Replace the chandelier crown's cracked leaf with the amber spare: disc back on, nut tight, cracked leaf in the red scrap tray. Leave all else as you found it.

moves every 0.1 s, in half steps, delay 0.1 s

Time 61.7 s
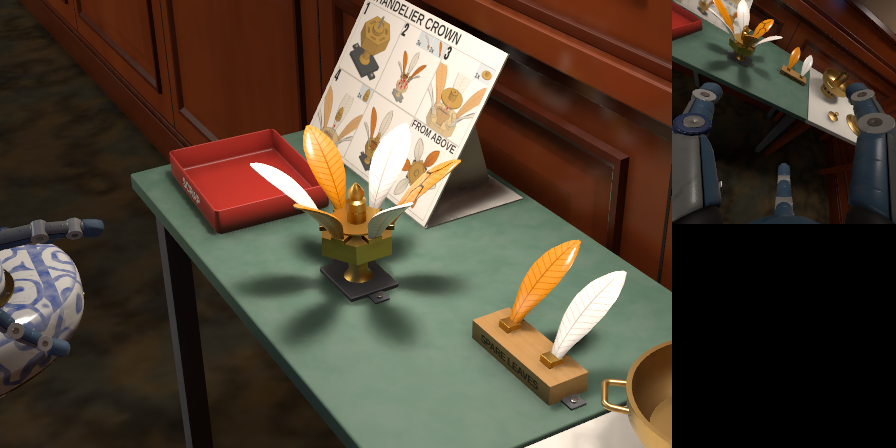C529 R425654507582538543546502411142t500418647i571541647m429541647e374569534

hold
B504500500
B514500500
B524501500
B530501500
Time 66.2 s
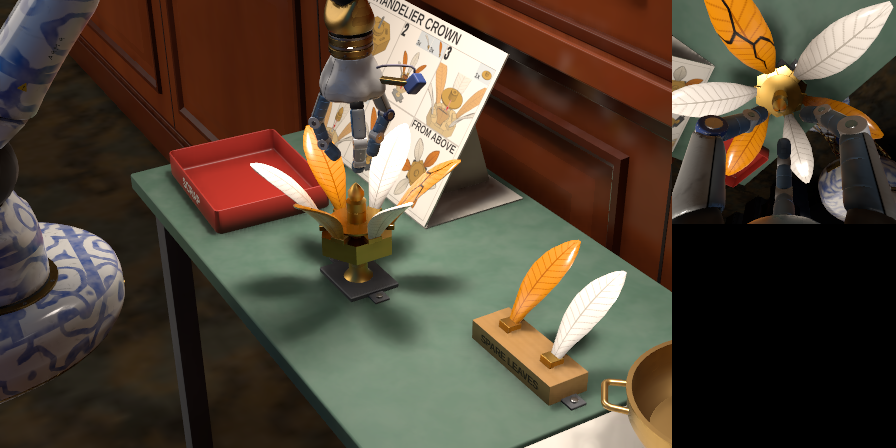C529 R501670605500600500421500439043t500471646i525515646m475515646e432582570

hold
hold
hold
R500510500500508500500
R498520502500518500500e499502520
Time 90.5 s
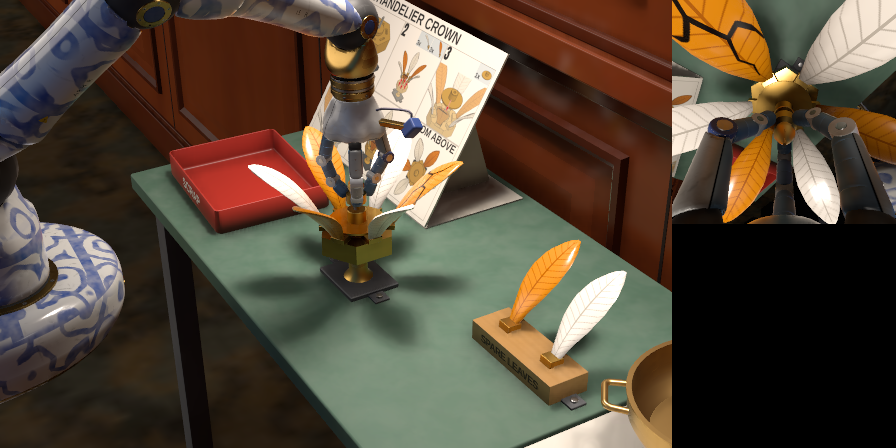C529 R501685607500600501415500448023t500481646i517509646m484510645e444592556

hold
hold
hold
R500484498500504500500m515492492
R499466496500510500500
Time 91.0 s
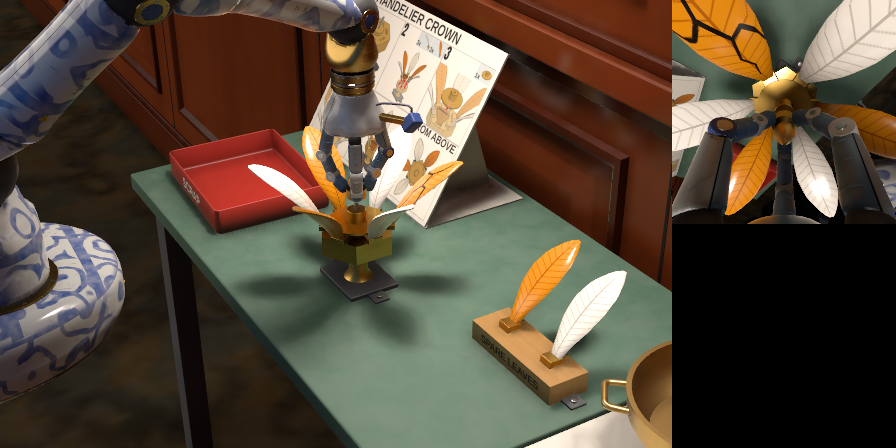C529 R501683607500600501414500448023t500481646i517509646m484510645e444592556

R498440490500518500500
R499422482500526500500
R498420466500532500500
R498432454500536502500
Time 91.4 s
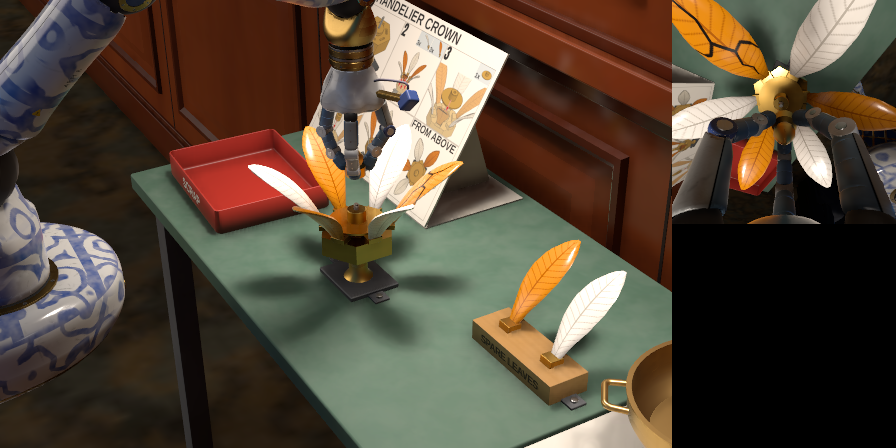C529 R501671605500600501408500460023t500481646i517509646m484510645e438587556

R498450440500538502500
R497472432498536500500
R496490428498536500500
R497504432500536502500
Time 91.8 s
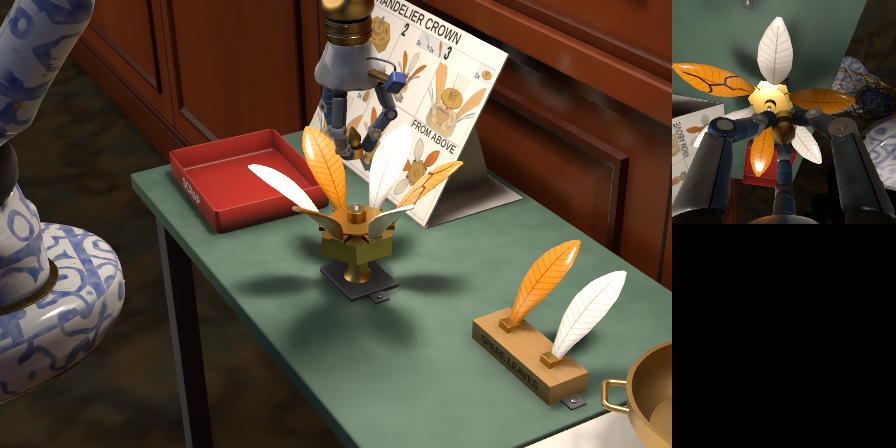C529 R501660592500600501401500487023t500481646i517509646m484510645e431582553

R495516434500538500500
R494524438498538500500
R494528442498536500500
R497534446500536500500
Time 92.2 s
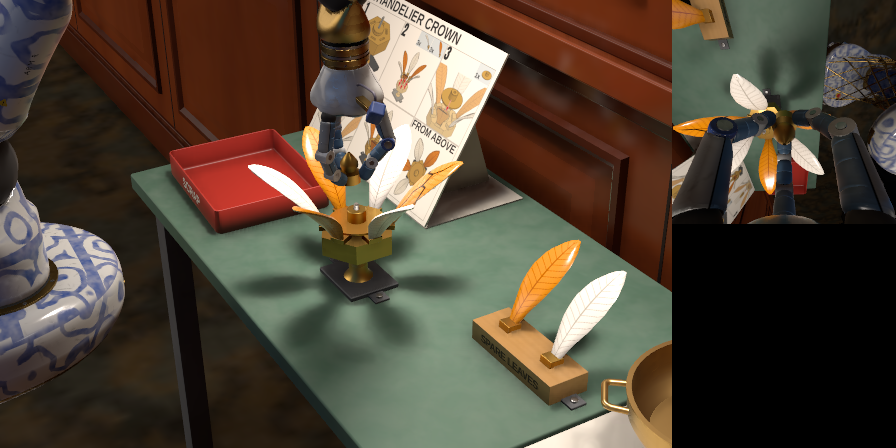C529 R500664576500600501402500519023t500481646i517509646m484510645e426579548

R495538448500538500500
R494542452498538500500
R495546456498536500500i482490490m515491492
R495550458500536500500
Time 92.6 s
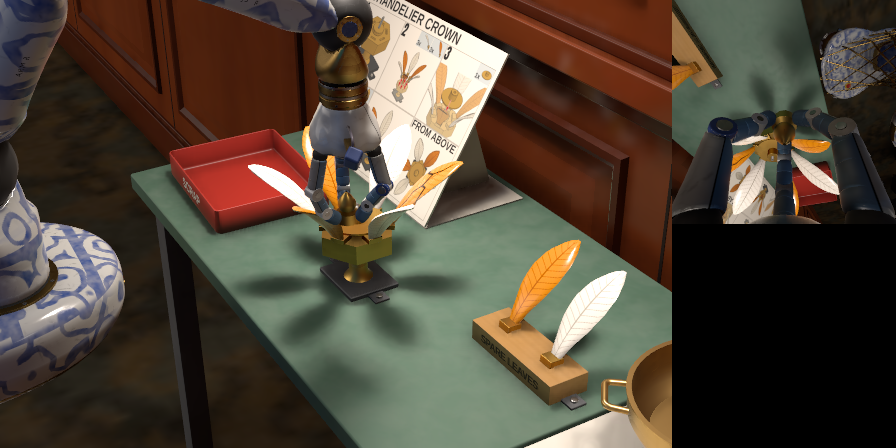C529 R499672566500600500410499543023t500481646i517509646m484510645e426580546

R496556462500538500500
R499558468498536498500
R499564472498536498500
R500570476500536500500
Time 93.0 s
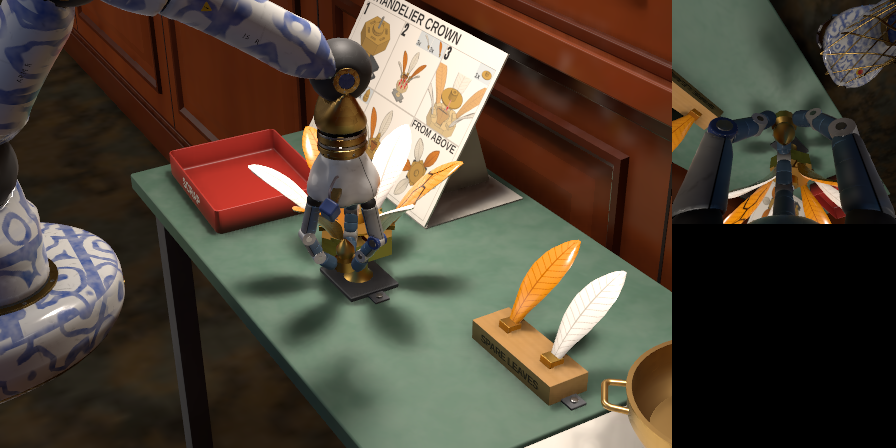C529 R498685558500600500425500566023t500481646i517510646m483510645e429582544

R504576477500536500500
R505580481500536498500
R504584487500534498500
R503580491500528498500
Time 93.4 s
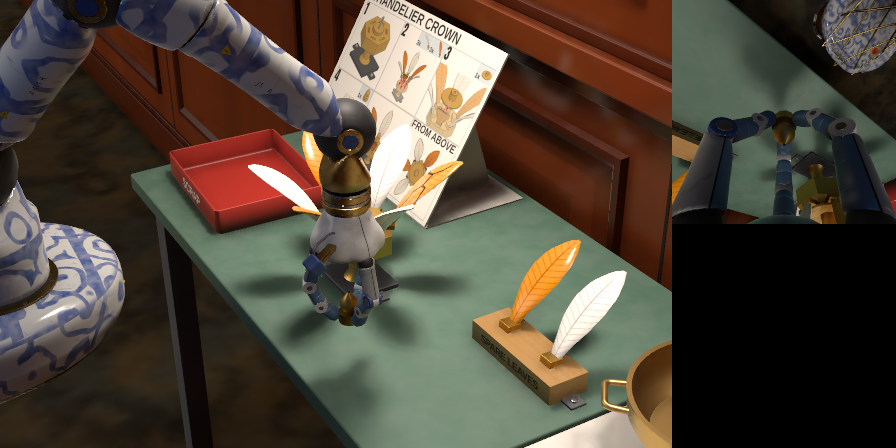C529 R499704553499600500449499586023t500481646i517510646m483510645e439590542

R501562496500518498500
R500540498
R498526500498502500500
R500520500
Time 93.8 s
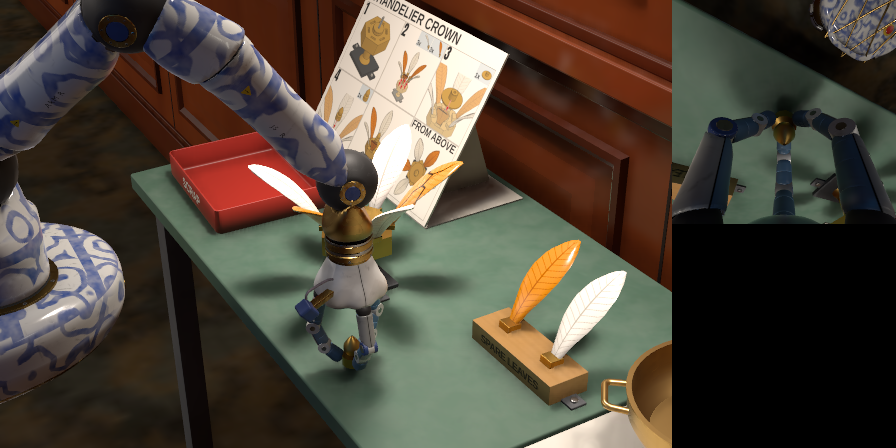C529 R499716552500600500460499591023t500481646i517510646m483510645e443595542

hold
R498502500500500498500
Ri484488490m516492492
R500500500
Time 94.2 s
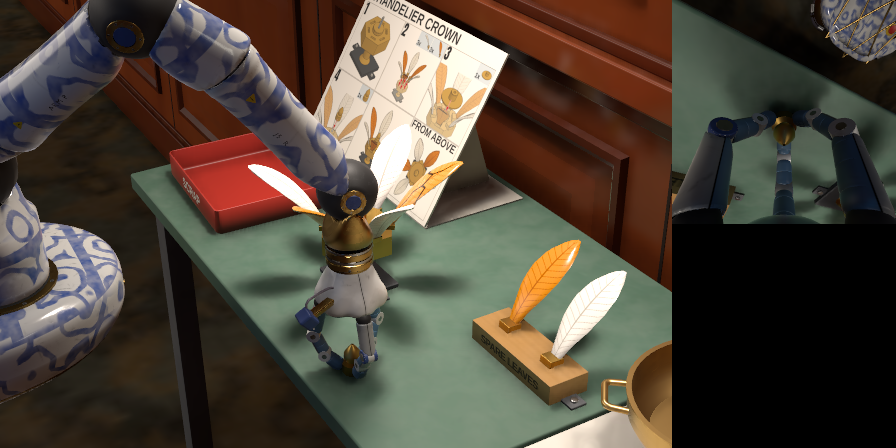C529 R499718552500600500460500592023t500481646i517510645m483510645e444596543

Rt500510495i488491493m512494494
Rt500504498i495497498m504498498
Rt500499500i500501500m499500500
R500498500t500499500i501501500
R500496500t500498500i501501500m499501500
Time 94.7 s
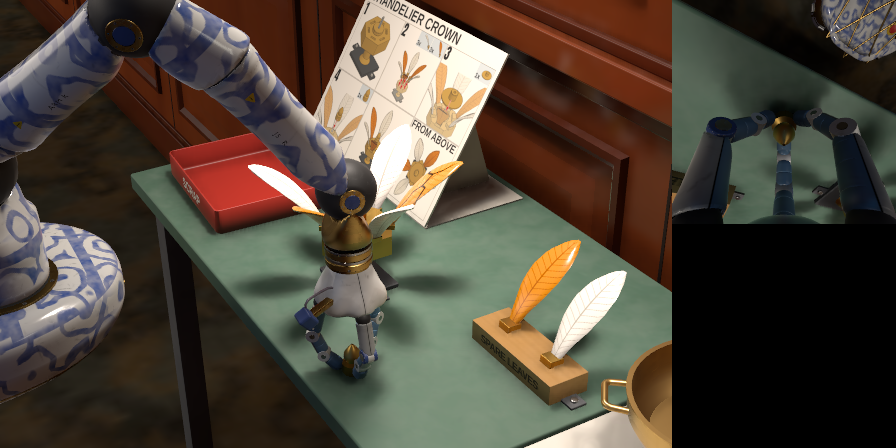C529 R499718552500600500460500592026t500479646i518511646m482510646e444596543

R500484500t500498500i502501500m498501500
R500468500t500494500i505503500m495503500
R500444500t500493500i506503500m494504500
R500424502m495503501
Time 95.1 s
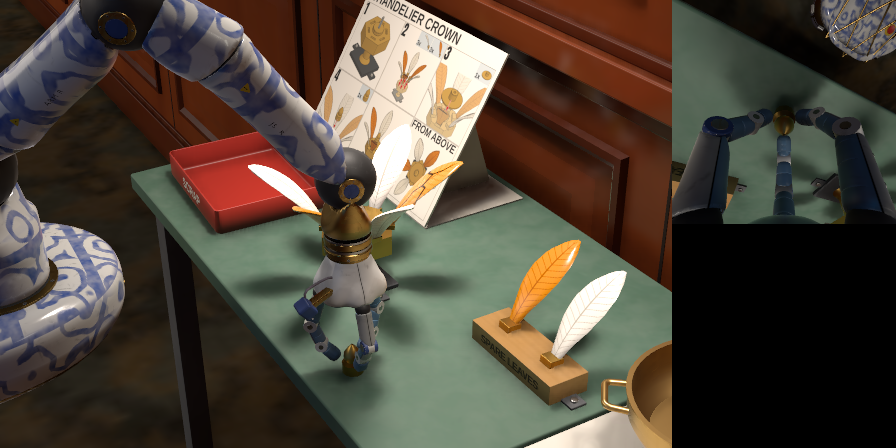C529 R499713552500600500460500592034t500475646i521513646m479512646e442594543

R499406508i503501501
R499396516
R500392526
R502396536502498502500t500499501
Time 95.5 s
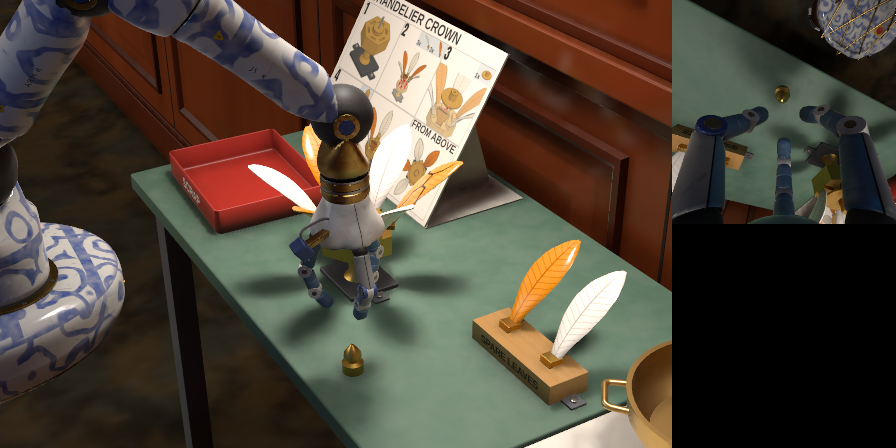C529 R499689555501600499460501592042t500471646i525514647m475514646e430583546

R503408552
R506418570500496502500
R511438587500494502500
R513462599500494502500
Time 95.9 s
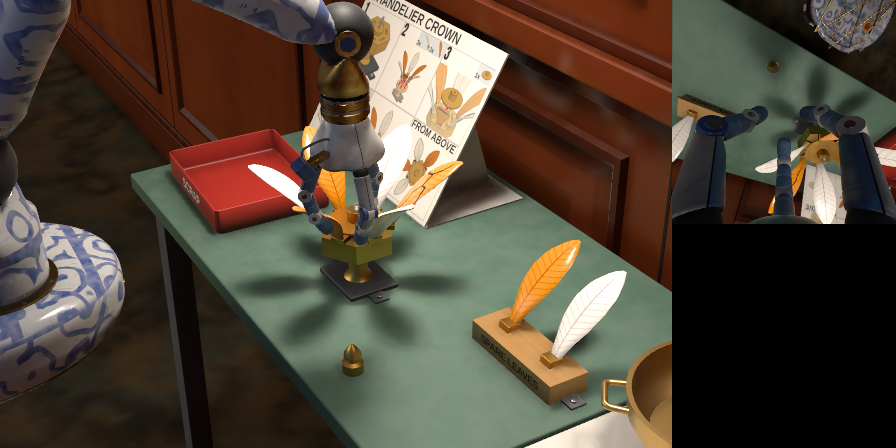C529 R500673567501600500458500591043t500470647i525514647m475514647e426579551

R514488607500496502500
R512508608502496502500
R507528602502494500500
R500546597
